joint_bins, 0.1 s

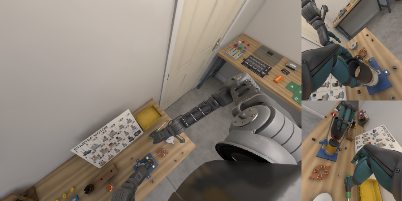R joints 11 62 -80 115 11 -21 19, 220 -160 173, 0 0 -100, 46 89 0, 36, tips 15 12 125, 15 81 126, 6 44 74, -10 40 66. L joints -15 40 -50 117 -144 45 127, 184 55 191, 14 -1 -99, 9 100 0, 65, tips 15 -6 125, 24 -85 125, 6 -85 125, -10 -43 56. Torso joints 744. Base. Camera 200 -46 1026, 28 -32 -90, -75 -66 0

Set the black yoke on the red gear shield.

128 128 128 128 128 128 128 94 128 128 128 128 128 128 128 128 128 128 128 128 129 127 127 124 129 126 126 132 128 128 128 128 128 128 128 128 128 128 128 128 128 128 128 128
